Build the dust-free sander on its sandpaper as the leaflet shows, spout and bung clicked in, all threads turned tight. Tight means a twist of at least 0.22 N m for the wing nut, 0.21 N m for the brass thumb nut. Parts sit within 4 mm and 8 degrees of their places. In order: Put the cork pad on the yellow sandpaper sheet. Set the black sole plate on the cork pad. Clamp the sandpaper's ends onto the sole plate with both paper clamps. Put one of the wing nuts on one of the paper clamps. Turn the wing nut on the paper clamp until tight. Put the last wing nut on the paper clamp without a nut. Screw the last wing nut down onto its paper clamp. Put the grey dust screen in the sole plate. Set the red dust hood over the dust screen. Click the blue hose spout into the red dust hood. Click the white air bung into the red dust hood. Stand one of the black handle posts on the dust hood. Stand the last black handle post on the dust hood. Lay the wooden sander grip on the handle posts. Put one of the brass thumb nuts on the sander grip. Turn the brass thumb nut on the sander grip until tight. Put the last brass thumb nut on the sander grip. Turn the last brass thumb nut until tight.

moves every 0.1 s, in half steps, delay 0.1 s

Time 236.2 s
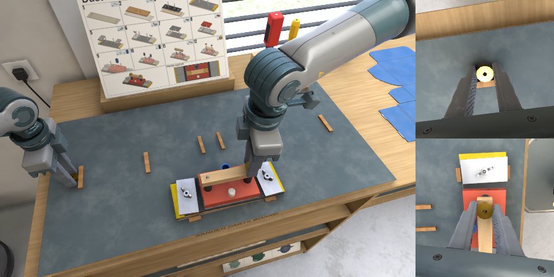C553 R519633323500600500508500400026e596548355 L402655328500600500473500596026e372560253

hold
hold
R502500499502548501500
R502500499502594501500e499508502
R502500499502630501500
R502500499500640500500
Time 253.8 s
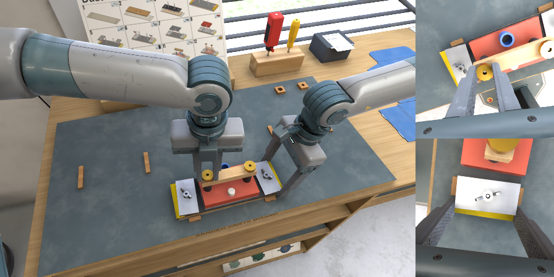C553 R538655329480598494472501596094e633569344 L494632317500600500600500494025e412547305

L499500498500644500500
L499500498500640500500
L499500498500606500500
L499500498500560500512
hold
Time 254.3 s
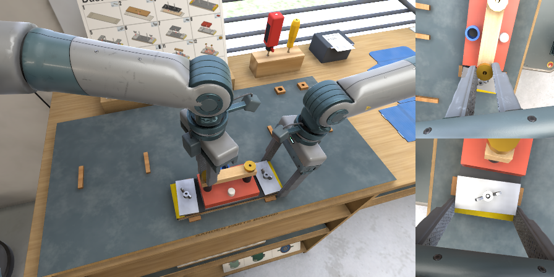C553 R538655329480598494472501596094e633568344 L494632317500600500548500412025e413544305

hold
hold
L501498498500496500500
L501498498500462500500
L501498498500416500500
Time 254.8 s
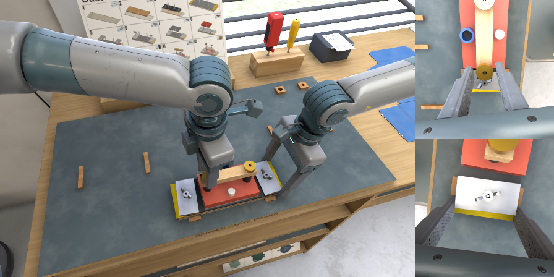C553 R538655329480598494472501596094e633568344 L494632317500600499540500408037e413544305

L499498498500378500500e497508497
L499498498502362501500
L499498498502358501500
L501498498500356500500
L501500498500356500500
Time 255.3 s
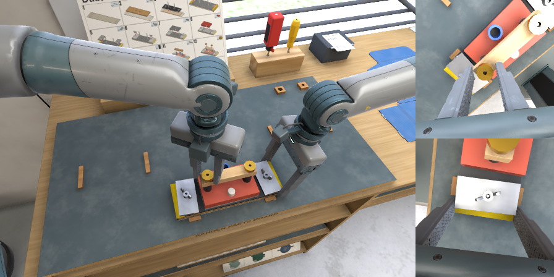C553 R538655329480598494472501596094e633569344 L494632317500600500597500475037e412546305

L501498498500356500500e496514499
L501498498500356500500
L499498498500356500500
L499500498500358500500e496514499
L499500498500358500500
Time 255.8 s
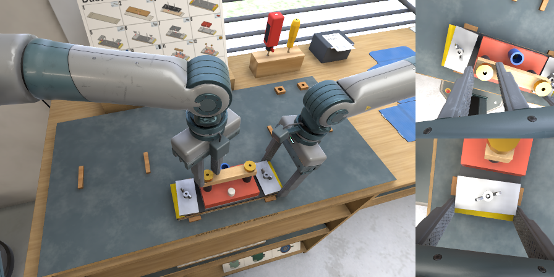C553 R538655329480598494472501596094e633568344 L494632317501600500569500573037e411549305

L501498498500356500500
L501498498500356500500e502510501
L501498498500356500500
L499498498500356500500
L499498498500356500500
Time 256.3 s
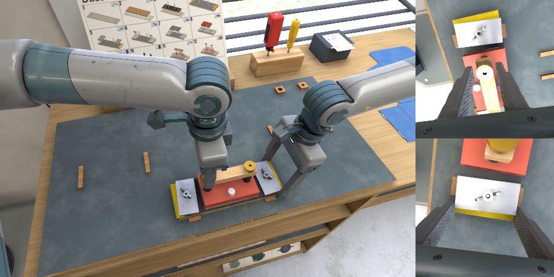C553 R538655329480598494472501596094e633569344 L494632317501600500470500595037e411552304

L499500498500356500500
L501500498500358500500
L501498498500358500500e502512501
L499498498498356499500
L499498498498356499500
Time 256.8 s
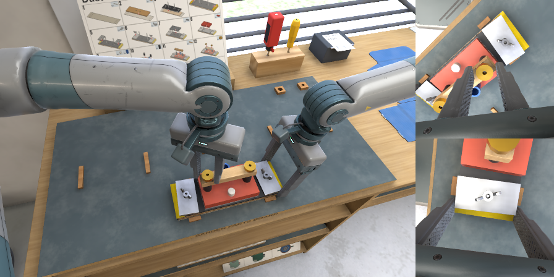C553 R538655329480598494472501596094e633569344 L494632317500600501402500520037e411555304

L499500498500356500500
L501500498500356500500
L501498498500356500500
L501498498500386500500
L499498498500432500478
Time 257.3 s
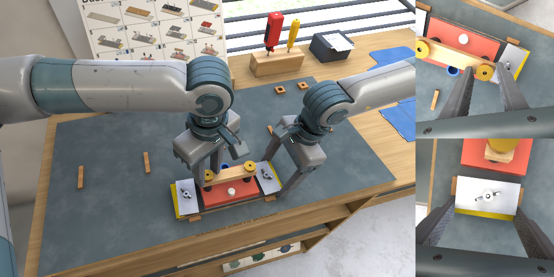C553 R538655329480598494472501596094e633569344 L494632317500600500435500424037e411559304

hold
hold
hold
hold
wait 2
L499500498500548500500e498490499
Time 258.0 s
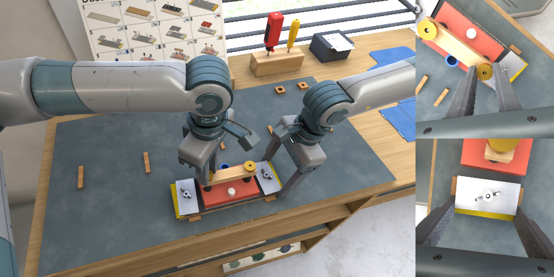C553 R538655329480598494472501596094e633569344 L494632317500600500451500413026e410560304

L499500498500594500500
L499500498500630500500
L499500498500640500500
L499500498500642500500e499482502
L499500498500644500500
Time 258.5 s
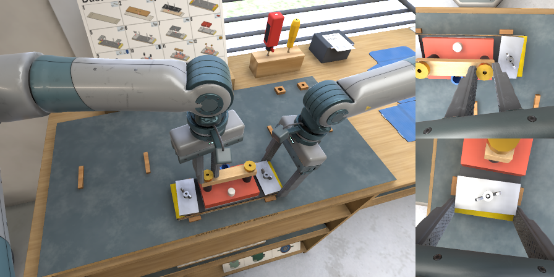C553 R538655329480598494472501596094e633569344 L494632317500600500405500469026e411558304

L499500498500644500500
L499500498500644500500
L499500498500644500500e499480502
L499500498500644500500
L499500498500644500500
